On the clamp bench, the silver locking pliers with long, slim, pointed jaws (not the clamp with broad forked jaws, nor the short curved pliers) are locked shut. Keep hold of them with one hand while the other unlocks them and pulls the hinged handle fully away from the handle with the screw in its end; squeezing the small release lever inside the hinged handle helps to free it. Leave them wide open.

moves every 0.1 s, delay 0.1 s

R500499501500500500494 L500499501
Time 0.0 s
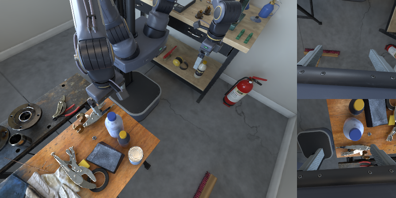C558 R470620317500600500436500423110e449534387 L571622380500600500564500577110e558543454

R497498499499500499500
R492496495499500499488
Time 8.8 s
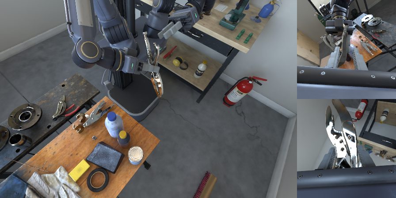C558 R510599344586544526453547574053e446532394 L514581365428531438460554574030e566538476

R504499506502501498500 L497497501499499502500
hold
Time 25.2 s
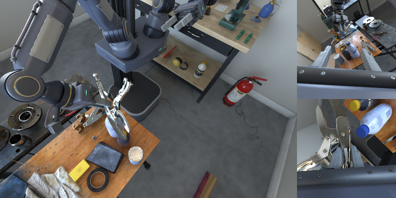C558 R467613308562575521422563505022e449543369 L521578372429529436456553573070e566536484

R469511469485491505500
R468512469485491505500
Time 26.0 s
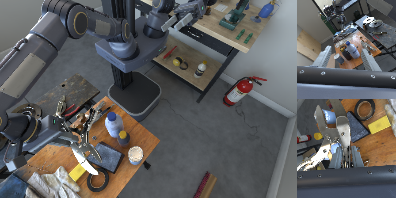C558 R440628280546589501420542457022e443561352 L521578372429529436456553573070e566536484

R477530477485490504500
R480533479485491505500
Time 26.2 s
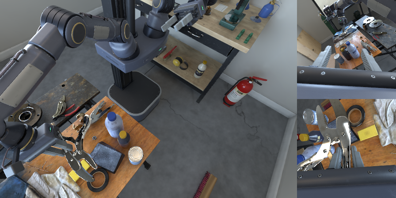C558 R435635274543590495423534446022e441566349 L521578372429529436456553573070e566536484

R483534482485491505500
R486537485485490504500
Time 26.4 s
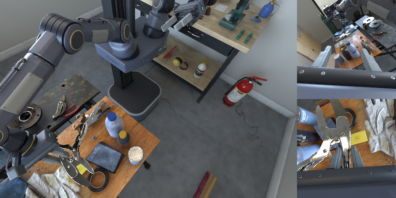C558 R431643269540591487426524437022e439570347 L521578372429529436456553573070e566536484

R489536488486491504500
R492536491486492504500
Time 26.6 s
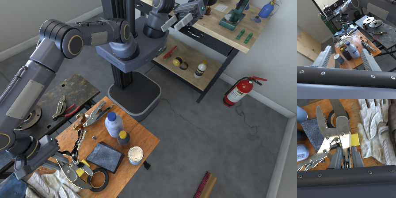C558 R428652266538590481431515429022e437574345 L521578372429529436456553573070e566536484

R495533494488493503500
R496530497492495502500
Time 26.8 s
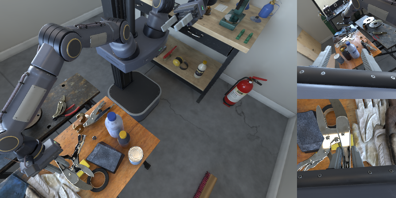C558 R426660264537589474435505424022e435576345 L521578372429529436456553573070e566536484

R498525498495497501500
R499519499
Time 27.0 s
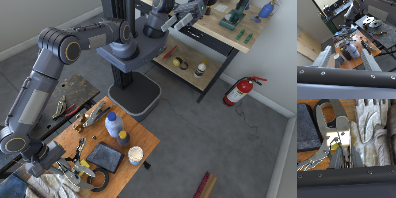C558 R425667263536589471438500422022e433579344 L521578372429529436456553573070e566536484

R500513500
R500511502
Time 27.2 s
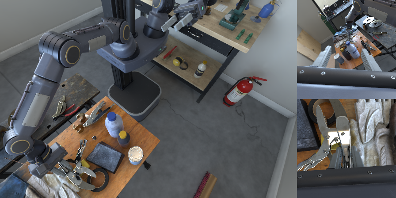C558 R425671262536588470438499421022e433582343 L521578372429529436456553573070e566536484

R500507502
R499503502
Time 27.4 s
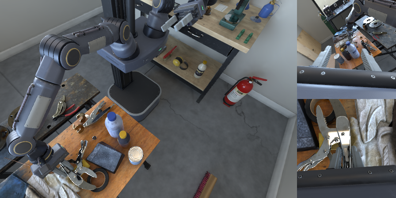C558 R425674262536588470438499422022e432584343 L521578372429529436456553573070e566536484

R499500501
hold
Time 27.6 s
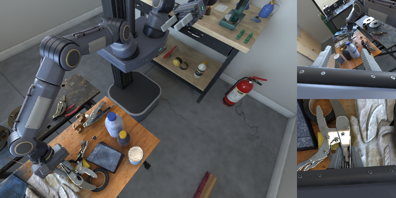C558 R425675262537588470438499422022e432585342 L521578372429529436456553573070e566536484

hold
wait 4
R499498502499500500510
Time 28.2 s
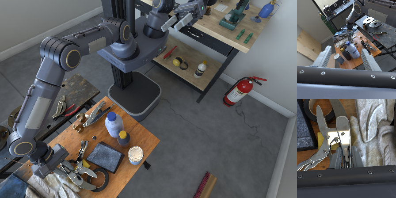C558 R425675262537588470438500422022e432586342 L521578372429529436456553573070e566536484

hold
hold
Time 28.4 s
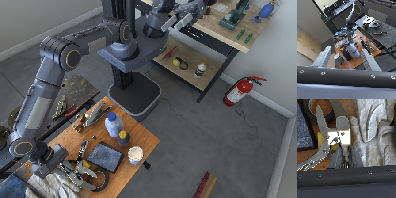C558 R425675262537588470438499422022e432585342 L521578372429529436456553573070e566536484

hold
R500497501
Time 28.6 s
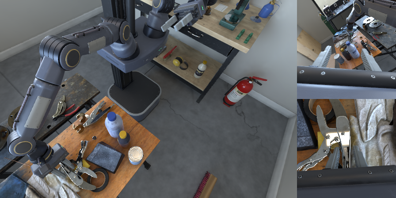C558 R425675262537588470438499422032e432585343 L521578372429529436456553573070e566536484

R499495502
R496490505500500500506
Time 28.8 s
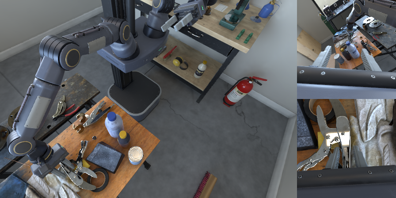C558 R425674262537588470438499422032e432585343 L521578372429529436456553573070e566536484

R494484508
R491478511500500500513
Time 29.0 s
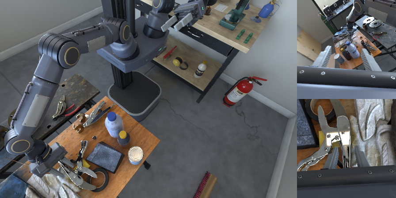C558 R423672263537588470438499422038e431584343 L521578372429529436456553573070e566536484

R489475515
R486472520500499500513
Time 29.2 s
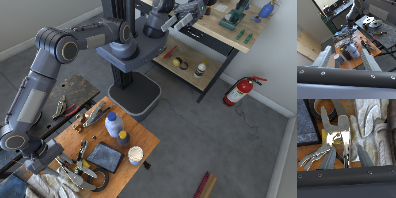C558 R421667266537588470438499422051e431580345 L521578372429529436456553573070e566536484

R485471523
R485470524500500500506
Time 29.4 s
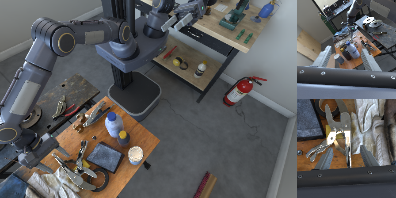C558 R418661270537588470438499421064e430575348 L521578372429529436456553573070e566536484

R485471523
R487475520
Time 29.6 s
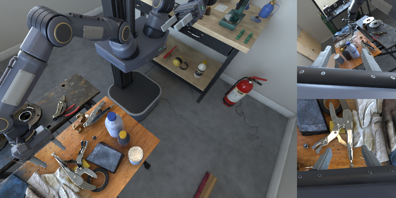C558 R415655275537588470438499421070e429569352 L521578372429529436456553573070e566536484

R491483514
R495490508
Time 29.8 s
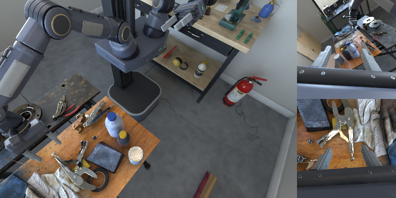C558 R412650279537588470438499422070e429565355 L521578372429529436456553573070e566536484

R498496504
hold
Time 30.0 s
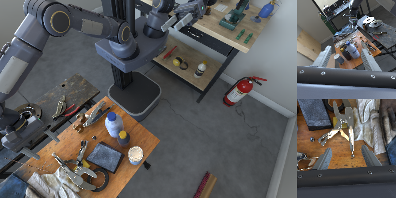C558 R411649280537588470438499421070e429563357 L521578372429529436456553573070e566536484

hold
hold
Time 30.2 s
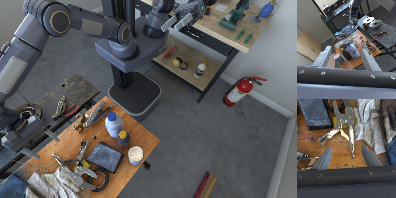C558 R411649280537588470438499421070e428563357 L521578372429529436456553573070e566536484

hold
hold
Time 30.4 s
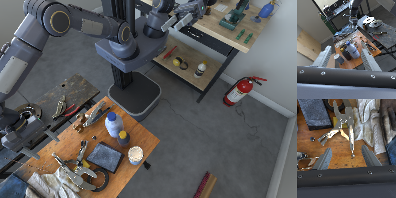C558 R411649280537588470438499421070e428563357 L521578372429529436456553573070e566536484

hold
hold
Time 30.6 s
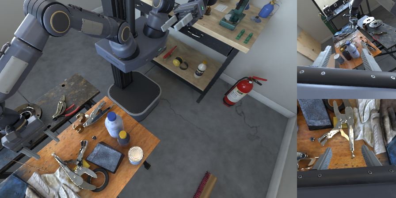C558 R411649280537588470438499421070e428563357 L521578372429529436456553573070e566536484

hold
hold
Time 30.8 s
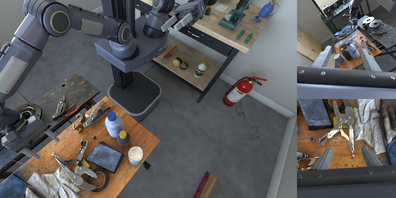C558 R411649280537588470438499421070e428563357 L521578372429529436456553573070e566536484

done
